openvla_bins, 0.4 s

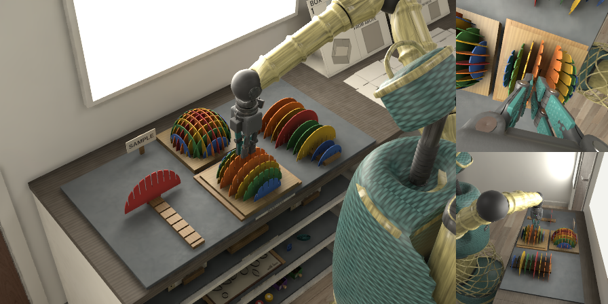R 53 -10 1747, 1 74 67, 64 52 -57, 9. Base. Camera 2063, 0 -74 -67

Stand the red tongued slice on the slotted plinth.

98 130 102 128 128 128 23 128 128 128
